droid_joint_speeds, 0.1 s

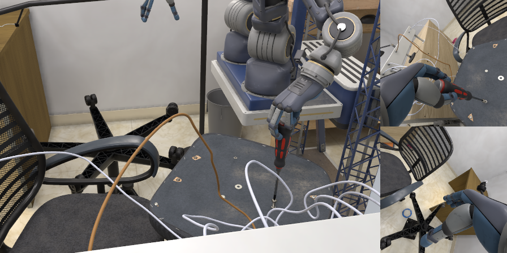R joints -19 -14 11 132 -29 32 50, 521 8 951, 0 0 -100, 100 0 0, 81, tips 13 -10 103, 18 89 104, 3 90 105, -11 90 102. L joints 48 24 -47 113 -110 -58 68, 338 581 868, 4 2 -100, -92 -39 -5, 21, tips 13 -20 104, 21 -53 105, 6 -55 105, -8 -36 47. Torso joints 360. Camera 650 1224 1289, -16 -84 -51, -98 18 1

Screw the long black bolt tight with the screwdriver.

[0.00, 0.00, 0.00, 0.00, 0.00, 0.00, 0.00, 0.00, 0.000, 0.000, 0.000, 0.000, 0.000, 0.000, 0.000, 0.000, 0.000, 0.000, 0.000, 0.000, -0.79, -0.35, -0.30, 0.50, 0.34, 1.59, 1.30, 0.92, 0.000, 0.000, 0.000, 0.000, 0.000, 0.000, 0.000, 0.000, 0.000, 0.000, 0.000, 0.000, 0.000]
